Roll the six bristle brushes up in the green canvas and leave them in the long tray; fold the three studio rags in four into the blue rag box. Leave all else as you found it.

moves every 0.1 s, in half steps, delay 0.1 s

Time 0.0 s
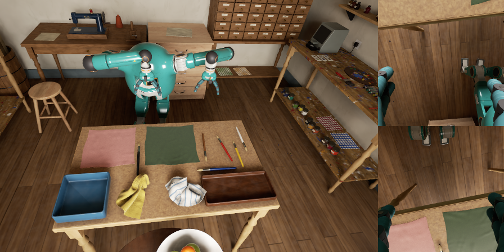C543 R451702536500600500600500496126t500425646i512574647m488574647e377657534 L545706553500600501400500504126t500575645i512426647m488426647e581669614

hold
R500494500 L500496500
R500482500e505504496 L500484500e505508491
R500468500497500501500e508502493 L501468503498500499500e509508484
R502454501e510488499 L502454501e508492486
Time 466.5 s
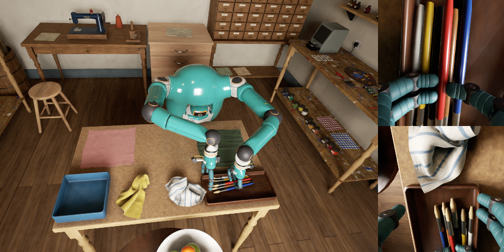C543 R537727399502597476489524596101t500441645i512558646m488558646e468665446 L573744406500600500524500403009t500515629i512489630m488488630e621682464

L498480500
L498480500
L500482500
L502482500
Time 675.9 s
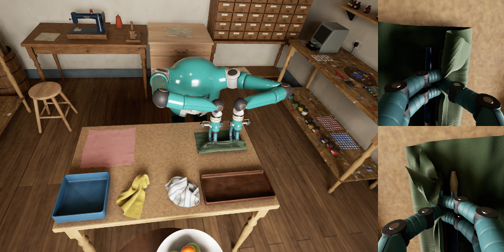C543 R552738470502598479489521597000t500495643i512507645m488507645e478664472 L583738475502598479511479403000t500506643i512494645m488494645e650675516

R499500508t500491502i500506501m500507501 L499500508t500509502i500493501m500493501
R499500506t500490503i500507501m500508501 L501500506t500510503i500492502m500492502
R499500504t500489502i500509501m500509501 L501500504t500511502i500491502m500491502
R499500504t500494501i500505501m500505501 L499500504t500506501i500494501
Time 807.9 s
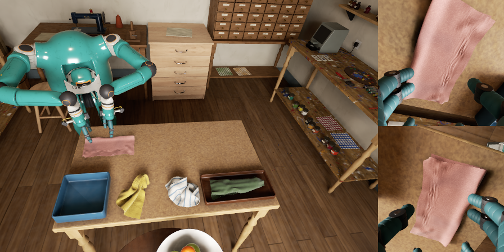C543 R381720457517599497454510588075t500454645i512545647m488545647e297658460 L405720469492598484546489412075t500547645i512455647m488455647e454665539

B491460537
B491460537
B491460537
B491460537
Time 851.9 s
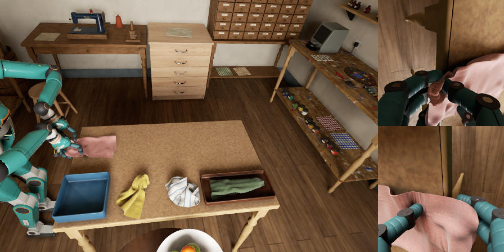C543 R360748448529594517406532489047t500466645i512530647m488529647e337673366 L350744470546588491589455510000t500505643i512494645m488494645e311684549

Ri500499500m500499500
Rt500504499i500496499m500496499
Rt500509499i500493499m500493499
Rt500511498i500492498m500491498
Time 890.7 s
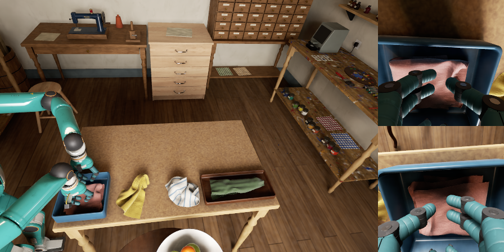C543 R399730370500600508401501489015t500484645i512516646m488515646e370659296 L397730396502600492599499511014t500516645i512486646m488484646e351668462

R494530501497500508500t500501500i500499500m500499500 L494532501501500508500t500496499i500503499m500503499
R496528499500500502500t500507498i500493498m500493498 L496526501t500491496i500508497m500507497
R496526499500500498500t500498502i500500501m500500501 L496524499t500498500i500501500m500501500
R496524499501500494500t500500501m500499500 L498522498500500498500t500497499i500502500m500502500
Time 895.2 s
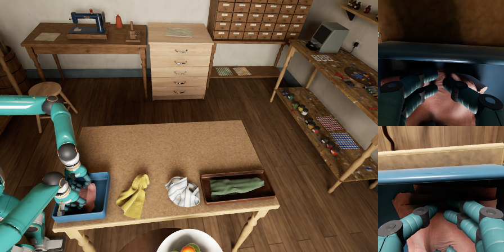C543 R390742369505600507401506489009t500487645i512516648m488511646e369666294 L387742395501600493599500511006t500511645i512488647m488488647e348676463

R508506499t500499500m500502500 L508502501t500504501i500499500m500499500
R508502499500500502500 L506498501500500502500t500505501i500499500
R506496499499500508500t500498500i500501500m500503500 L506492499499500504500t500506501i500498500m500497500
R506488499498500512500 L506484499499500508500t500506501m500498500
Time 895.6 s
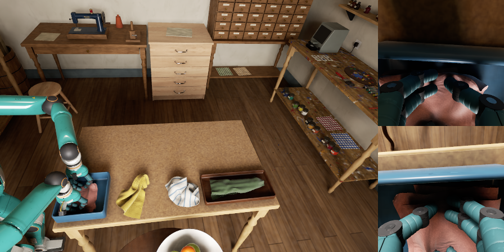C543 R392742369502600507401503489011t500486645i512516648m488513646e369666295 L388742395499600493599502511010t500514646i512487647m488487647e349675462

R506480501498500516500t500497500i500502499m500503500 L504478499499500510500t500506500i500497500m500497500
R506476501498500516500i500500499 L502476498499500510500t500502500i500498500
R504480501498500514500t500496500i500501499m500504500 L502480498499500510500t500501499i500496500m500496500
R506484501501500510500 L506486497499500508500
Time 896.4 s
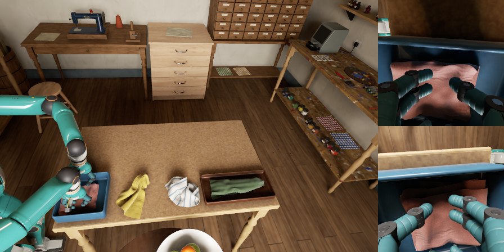C543 R394735369486599506402487489024t500479645i512520647m488520646e370664299 L391735394488599492599513511024t500521646i512480647m488480647e351672458

R514492502t500496500i500504500m500504500 L514494498499500506500t500504500i500497500m500497500
R514494502499500504500t500496500i500504500m500504500 L515494496499500504500t500504500i500496500m500496500
R514494502499500504500t500496500i500504500m500504500 L512494498499500504500t500503500i500496500m500496500
R514494502t500496500i500505500m500504500 L512494500t500504500i500495500m500495500
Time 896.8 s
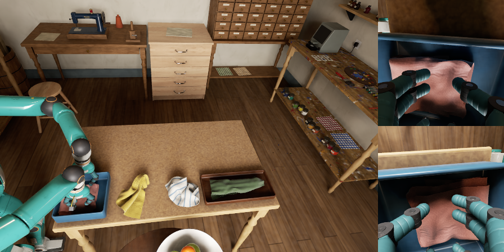C543 R397733370483598505402483489033t500474646i512524647m488524646e371663302 L394733394484598491598516511033t500526646i512476647m488476647e353671455

R512496502500500502500t500496500m500504500 L510496499500500502500
R508498501t500496500i500505500m500505500 L508498497t500505500i500496500m500496500
R506498501500500502500i500503500 L506498499500500502500i500497500m500497500
Rm500502500 L504498501
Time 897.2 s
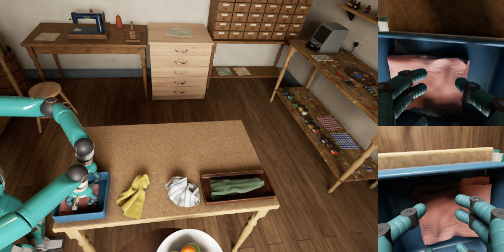C543 R399733370482598505402482489042t500470646i512529647m488529646e371663303 L395732393483598491598518511041t500529646i512472647m488472647e353671453

Lt500501500
R500500500
hold
R500502500 L500502500
R500508502502500502500 L502508502496500501500
R497516504503502504500t500499500i500501500m500501500 L502516502494498503500i500499500m500499500
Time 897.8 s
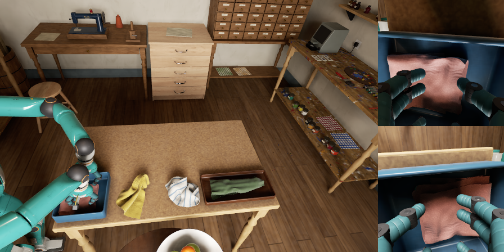C543 R400732370481598505402482489044t500469646i512530647m488530646e371663304 L396732393483598491598518511044t500531646i512470647m488470647e354670453

R497520504505502507500 L501520504493498505500
R499520504505502507500 L501520504493498505500
R499520504505502507500 L500520502493500505500
R497520506505500505500 L500520502494500503500t500501500
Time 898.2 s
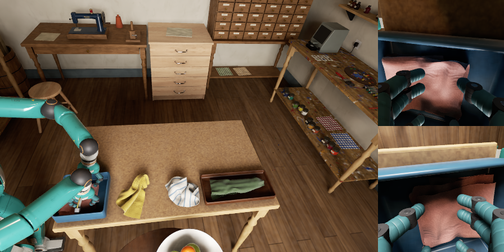C543 R399737371477597509403478490045t500468646i512530647m488530646e371666304 L396736394479597486597522511045t500531646i512470647m488470647e353673453

R497516504503500504500 L500518502496500503500
R500512502 L500514502
R500510500500500502500 L500512500500500502500
R500512498500500502500 L500512500499500504500
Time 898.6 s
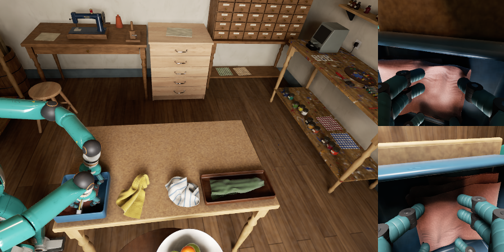C543 R399740372474596511404475489045t500468646i512530647m488531646e370669305 L396740394477596483596525510045t500532646i512470647m488470647e352676453

R500512500499500504500 L500512500
R500510500 L500510500500500502500
R498506500 L496510499
R496506499 L492508499502500502500
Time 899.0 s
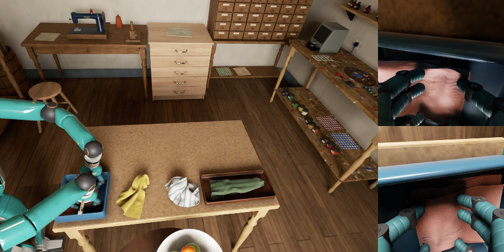C543 R399742371472596511404474489045t500469645i512530647m488531646e370670307 L396741394476595483596526510044t500531645i512470647m488470647e352677451

R494504499500500502500t500499500 L490508499
R492504499 L490508501499500504500
R492504497 L488508500t500502501
R494504497t500498501 L488508500
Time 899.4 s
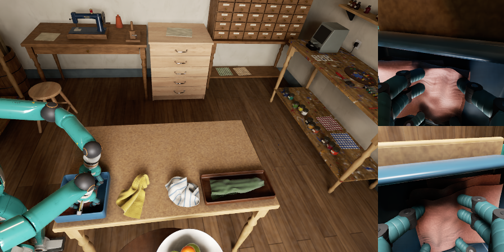C543 R398742371472595511404473489045t500469645i512530647m488531646e370670306 L395741394475595483596527511044t500531645i512470647m488470647e352677452

R494504497 L488508500
R492504499 L488508500501500504500t500503501i500499500m500499500
R492504499 L488508498
R494504497499500504500 L486508498
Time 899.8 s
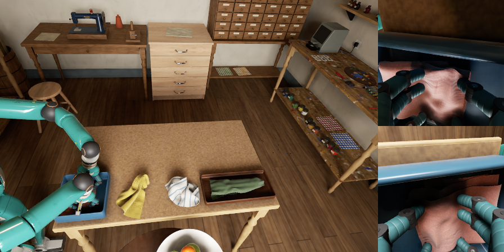C543 R396741371472595511404474489046t500468645i512530647m488531646e370670305 L393741394475595483596527511046t500532645i512469647m488469647e352677453

R494504497 L486508500499500504500
R492506497 L488508500
R492506497 L488508500499500506500
R492506497 L488508500
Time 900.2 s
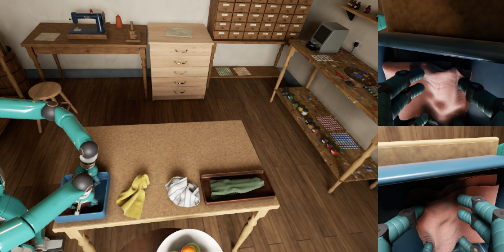C543 R396741371472595511404473489046t500468645i512530647m488531646e370670304 L391741394475595483596527511047t500533645i512469647m488469647e351677454

R492506497 L488508500
R492506497 L488508500
hold
L494508499
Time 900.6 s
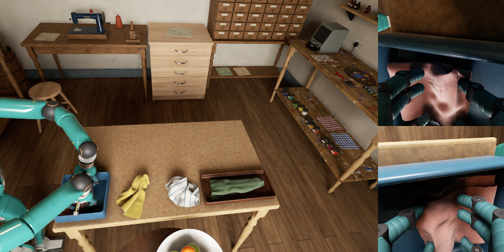C543 R395741371472595511404473489046t500468645i512530647m488531646e370670303 L389741393474595483595528511047t500533645i512469647m488469647e351678455

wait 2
R496504499497500504500 L494508501499500506500t500501501
L492508501t500500501i500501500m500501500
R496504499499500504500t500499501 L490508499499500508500t500496499i500504499m500503499
R496504497499500504500t500501500i500499500 L490508499501500508500t500493499i500506499m500505499
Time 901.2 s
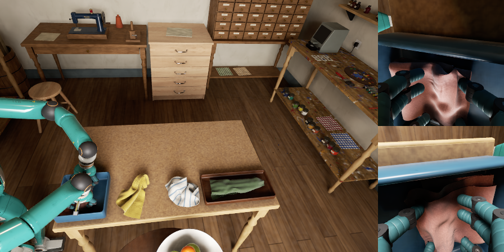C543 R394741371471595511405472489046t500468645i512530647m488531646e370670304 L389741393473595482595529511047t500533646i512469647m488469647e351678455

R498504498499500504500i500500499 L490506499501500508500t500499500i500501500m500501500
R498504498499500504500t500501500i500499500 L494502501t500501500i500500501
R498500500499500504500m500499500 L496498501499500504500t500504501i500498500
R498496500497500504500 L498496502i500499500
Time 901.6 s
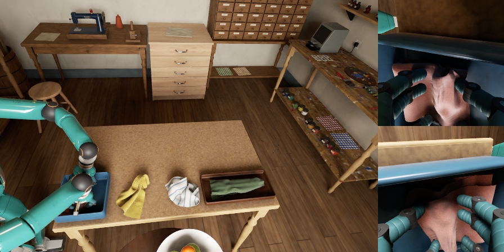C543 R394741371469594511405470489044t500469645i512530646m488531646e370671304 L387741393469593483594533511040t500528645i512472647m488471646e351678455

R500492500497500504500 L500492500t500503501
R500490500499500504500t500501500 L502488500500500502500t500501501i500501500m500501500
R500492500 L500490500t500499500i500500501
R500494498500500502500 L500494500500500502500t500499500i500500501m500500501
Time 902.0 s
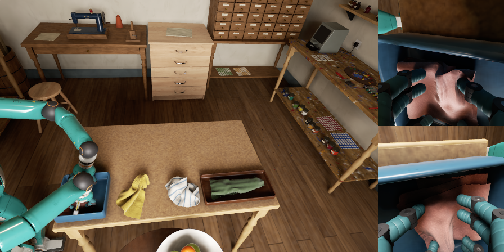C543 R394739371466594510406468489043t500469646i512530647m488530646e370670305 L387738393468593482593534511043t500531646i512472646m488471646e351677455

R500498498499500504500t500504499i500497499m500497499 Lt500496499i500503500m500503500
R498500500499500506500t500502500i500498500m500497500 L498500500499500504500t500497500i500502500m500502500
R494502501499500508500t500504500i500497500 L494502499499500506500t500496499i500504499m500503499
R490502501499500508500t500501501 L494502499499500508500t500498500i500502500m500502500
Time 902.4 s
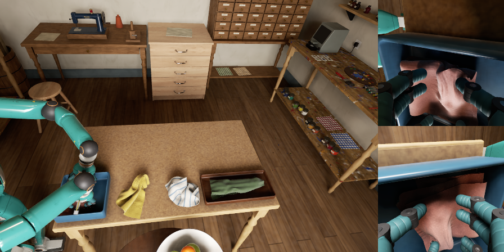C543 R393739371464593510407465490039t500472645i512528646m488528646e370670306 L387738393466592482593536511038t500528645i512473647m488473647e352677454

R488502498499500508500t500503500i500498500m500499500 L492502499499500508500t500497499i500504499m500503499
R488502496499500510500t500506498i500495499m500495499 L490502499499500508500t500499500i500501500m500502500
R486502498498500512500t500502499i500499500m500499500 L490502499499500510500t500497500i500503500m500502500
R484502500498500512500t500504499i500497500m500497500 L490502499499500510500t500499500i500501500
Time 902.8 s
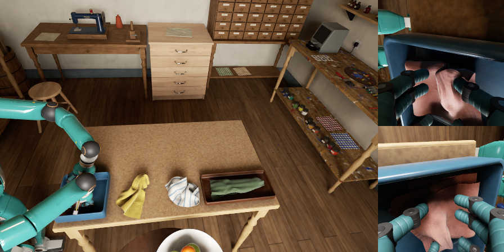C543 R391739370458590509409459490034t500475645i512526646m488526646e370671307 L385738393462590482591541511033t500526645i512476646m488475646e352677453

R484500498499500510500t500499501i500500501m500501501 L490502499499500510500t500497500i500503500m500502500
R482500498499500510500t500503500i500498500m500498500 L488502498499500510500t500499500i500501500
R482502498498500512500t500500501i500499500m500499500 L488502498499500510500t500497500i500503500m500502500
R484502498498500512500t500504499i500496499m500496499 L488502498499500510500t500499500i500501500
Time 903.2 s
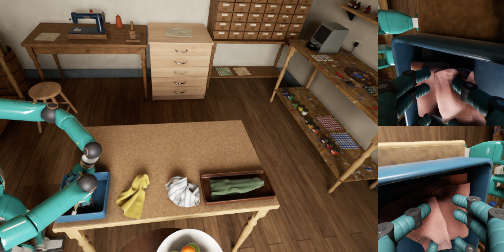C543 R387738370451587509413452490030t500477645i512524647m488525646e370672308 L383738393455587481587548510029t500524645i512478647m488477646e352678452

R486502498499500510500t500500501i500499500m500499500 L490502499499500510500t500497499i500503499m500502499
R486502498499500508500t500504499i500496499m500497499 L490500497499500510500t500499500i500501500m500502500
R488502498499500508500t500499500i500500501m500500501 L492500499499500508500t500497500i500503500
R490500499499500508500t500504499i500497500m500497500 L494502499499500506500t500499501i500501501
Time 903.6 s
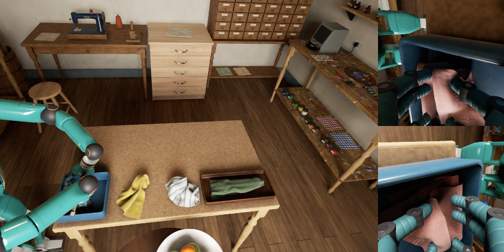C543 R384739370445583508416446491026t500479645i512521646m488522646e370674308 L380738392449584480584554510025t500521644i512480646m488479646e352679450

R492500499t500499501i500499501m500499501 L496502499t500498500i500502500m500502500
R496500499500500502500t500501501i500498500m500499500 L496500499500502502500t500494498i500506498m500506498
R500496500t500505499i500495499m500496499 L498496500t500499500i500502499m500501500
R502490500t500501500i500498500m500499500 L502490500500500500500t500497499i500503499m500502499
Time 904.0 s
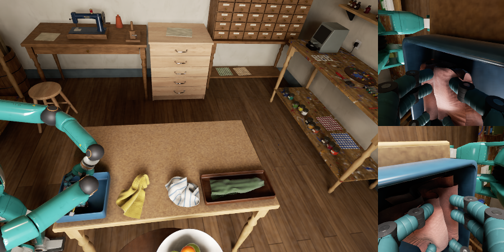C543 R382738370442581508419443491022t500481645i512520647m488521646e369674309 L379738392446582480582556509020t500519645i512482646m488481646e352680449

R504480501501500496500t500498500i500499500m500498500 L506482501500500498500t500503501i500497501m500499501
R504474501501500494500t500498501m500501500 L506476501501500496500i500498501m500498501
R506472501501500494500t500498501i500501500m500499500 L506472501501500496500t500499500i500501500m500500501
R506474501501500494500t500498500i500502500 L506474501501500494500t500497499m500502499
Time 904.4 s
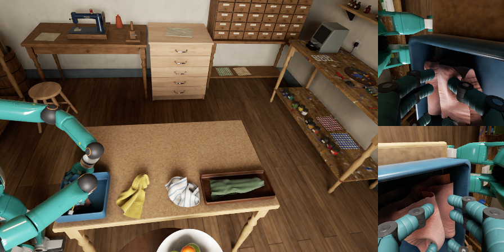C543 R383734370444582508417445491020t500482645i512517646m488519646e370672307 L380734392447583480583555509019t500519645i512483646m488482646e352678450

R508474501501500490500t500499500 L508474501501500490500t500497500i500502500m500502500
R506474499502500486500t500498500i500502500m500501500 L508474501502500488500t500501500i500498500m500499500
R508472499502500482500 L510472503500498482500t500504502i500496501m500497501
R510472499503500476500t500498500m500502500 L510472503501498476500t500505501i500495500
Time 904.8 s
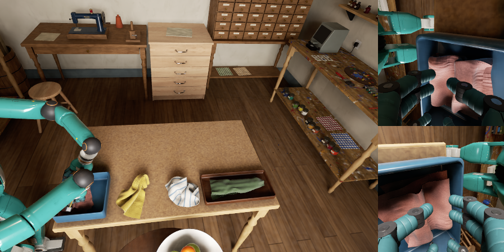C543 R385729370450586509413451490022t500480645i512519646m488519646e370668304 L382728393453586481586549510016t500517644i512484646m488483646e353674453

R510470501504500472500i500501500 L510470503504500470500i500497501
R508470501504500470500t500498500i500502500m500502500 L510470501504500468500t500503500i500497500m500498500
R510472499504500468500 L510470501504500468500m500498500
R510474499504500468500i500502500m500502500 L510472501504500468500t500502500i500498500m500498500
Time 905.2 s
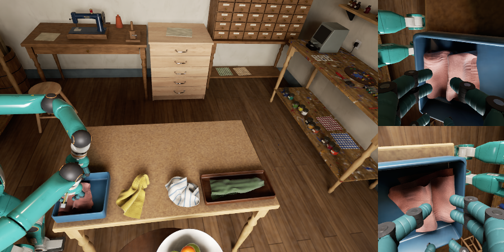C543 R388722370471595511404473489026t500478645i512521647m488521646e370659296 L385722393475595483596527511025t500522645i512480647m488480647e351668462

R508476499504500470500t500499500e496466473 L508476503504500470500
R508478499504500472500t500498500i500502500 L508480503504500472500t500502500i500498500m500498500
R508482499503500478500i500501500m500501500 L506484501503500478500
R506488501502500484500t500499500 L504488501502500484500
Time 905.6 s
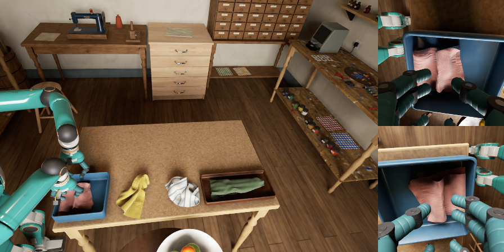C543 R390717370491599513401492489029t500477645i512522647m488522646e369654292 L387717394494599485599507511028t500523645i512478647m488478647e350664466

L504492501
R500500500500500498500
hold
hold
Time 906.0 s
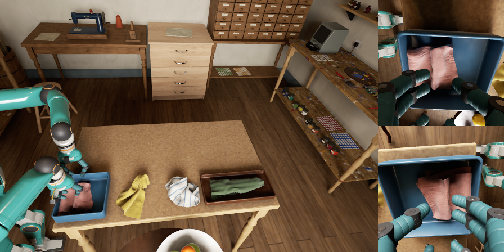C543 R391715370498599514401500489030t500476645i512523647m488523646e369653290 L388715394501599486599500511030t500524645i512477647m488477647e349663467

hold
R500500500
L500502500
L500504502
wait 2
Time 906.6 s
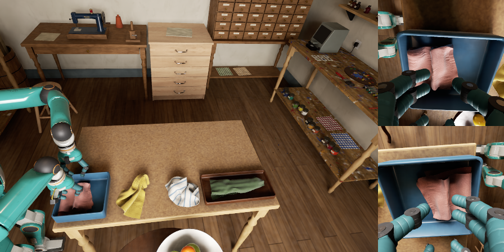C543 R391715370498599514401500489030t500476645i512523647m488523646e369653290 L388716394501599486599500511030t500524645i512477647m488477647e349663467

hold
R498514500t500499500i500501500m500501500 L496514499
R496528501t500498500i500503500m500503500 L494528499i500499500m500499500
R494534503500500502500 L492534499502500502500
R494532503500500502500t500497500i500503500m500503500 L492530499t500501500
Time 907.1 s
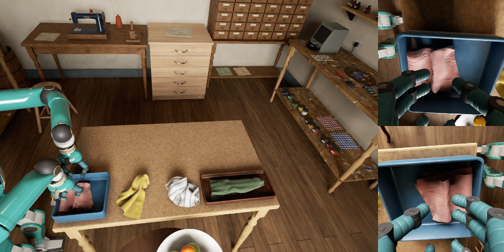C543 R391719370498599514401499489032t500475645i512524647m488524646e369654291 L387719394501599486599501511031t500524645i512477647m488477647e349665467

R494534501 L492532499500500502500
R494534501500500502500t500497500i500502500m500502500 L494534499i500499500m500499500
R494532501 L494532501500500502500t500501500
R496532501500500502500t500498500i500503500m500503500 L492532501m500499500
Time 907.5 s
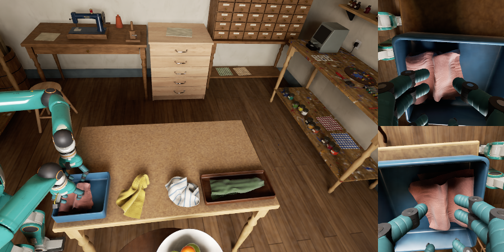C543 R389726371496599514401498489037t500472645i512526647m488526646e369658291 L386726394500599486599502511032t500525645i512476647m488476647e348669467

R496532503i500502500m500502500 L492534499500500502500
R494532503500500502500 L492532499500500502500
R496530501 L496528499
R500526500 L500524500
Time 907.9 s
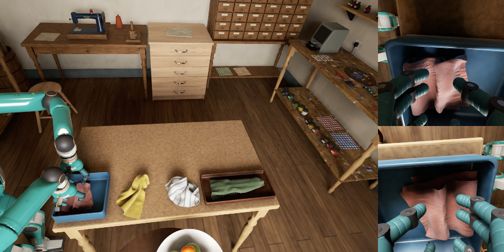C543 R388733371495599514401497489041t500470645i512529647m488529646e369662292 L384733394498599486599504511034t500526645i512475647m488475647e347672467

R500522500 L500522500
R500522500 L500522502
R500522500 L500524500
R500522500 L500524500
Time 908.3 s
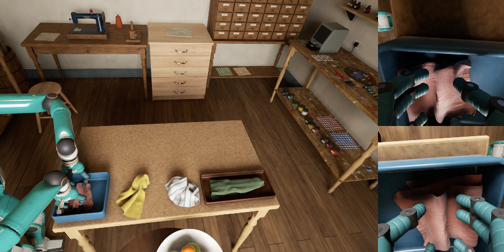C543 R388738371495599514401496489042t500470645i512529647m488529646e369665293 L384738394498599486599504511034t500526645i512475647m488475647e347675467

R500522500 L500522500
R500520500t500498500i500502500m500502500 L502520500t500502500i500498500m500498500
R502512500 L502512500
Rt500496500i500503500m500503500 L504504501t500504500i500496500m500496500
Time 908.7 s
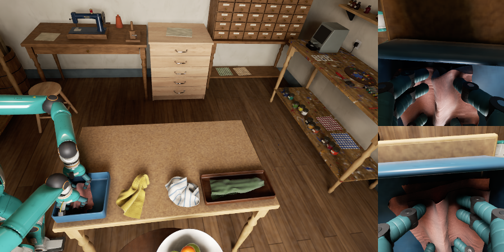C543 R388743371495599514401496489042t500470645i512529647m488529646e368668293 L384743394498599486599504511034t500526645i512475647m488475647e346678466

R502504498i500503500 L504504501t500504500i500496500
R504504499t500494500i500505500m500503500 L504504501t500506500i500494500m500496500
Ri500505500 L504504501t500506501i500494501m500497500
R504504501t500493501i500506500m500503500 L506502501t500507500i500493501m500496500
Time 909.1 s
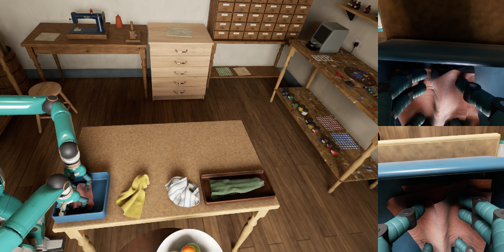C543 R388743371495599514401497489047t500468645i512531646m488532646e368668294 L385743394498599486599504511041t500529645i512472646m488471647e347678466

R506504501t500493501i500506500m500503500 Lt500507500i500492501
Rt500492501i500507500m500504500 L504504501t500508500i500491501m500496500
R504502499t500491501i500507501 L506504501t500507500i500492501
R504502499t500490500i500507500m500503500 L506502503500500498500t500507500i500491500m500495500
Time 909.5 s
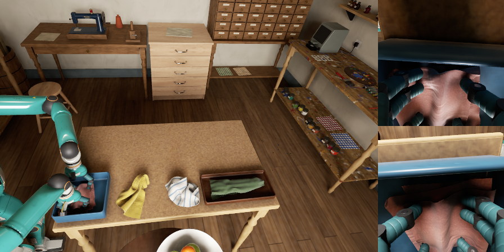C543 R389743371495599514401497488055t500464645i512537646m488536646e369668294 L386743394498599486599504511054t500537645i512466646m488467647e347677465

R506504499t500491500i500506500 L504504503i500492500
R506504501500500498500t500491500i500507500m500503500 L504504501t500506500i500491500m500495500
L504502501t500504500i500492500
R502502498t500493500i500506501m500504500 L504502501t500505501i500491501m500496500
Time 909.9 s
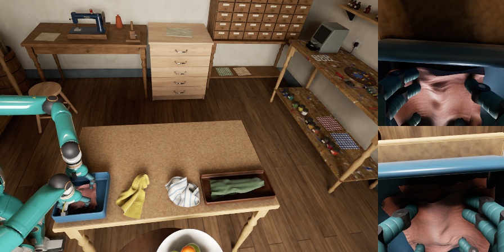C543 R390743371496599514401497488065t500457645i512541646m488538646e369668294 L387743394499599486599503511063t500542645i512461646m488463647e347677465

R504502499 L504502501
Rt500496500i500506501m500504500 L504502501t500505500i500491500m500496500
R502504500t500499500 L504504501
R502504500t500503500i500499500m500497500 L504504501
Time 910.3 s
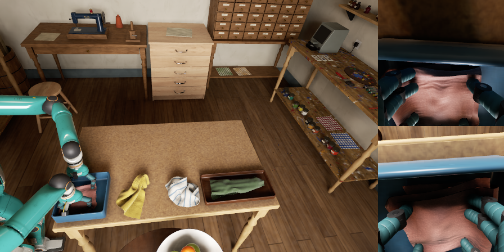C543 R391743371496599514401498488075t500451645i512545647m488541646e369668294 L388743394499599486599503511070t500545646i512456647m488460647e347677465

Rt500509500i500494500m500493500 Lt500503500i500496500
Rt500514499i500489499m500489499 L502502502t500501500m500501500
Rt500515499i500487499m500489499 Lt500496500i500504501m500504500
Rt500510499 L502502500500498500500t500492500i500508501m500506500
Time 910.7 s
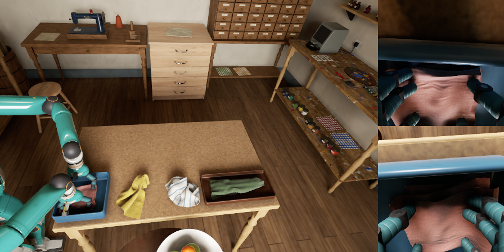C543 R391743372496599514401497488065t500458645i512543646m488537646e369668295 L388743394499599486599503511073t500545645i512452646m488458647e347677465

R502502498i500491500m500494500 Lt500492500i500508500m500506499
Rm500496500
Rt500501501 Lt500496500i500506500m500503500
Rt500500501 Li500505500m500503500
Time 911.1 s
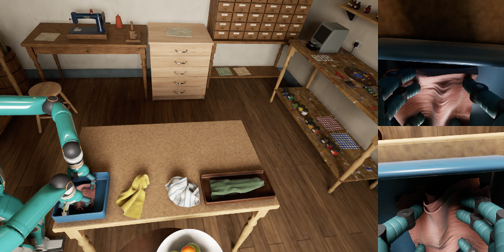C543 R391743372496599514401497488046t500467644i512532646m488527646e369668294 L388743394499599486599503511059t500538645i512459646m488465646e347677465

Rm500499501
Ri500498501
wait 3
R500504500500500502500i500499500m500501500
Rt500493500i500506500m500510500
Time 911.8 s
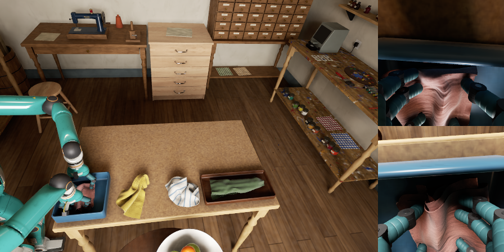C543 R391743372495599514401497488045t500467645i512531646m488526647e369668295 L388743394499599486599503511056t500536645i512461646m488467646e347677465

Rt500497500i500503500m500508500
Rt500489500i500512500m500515500
Rt500496500i500507501m500505500
R500502498t500487500i500516500m500511500 Lt500501500
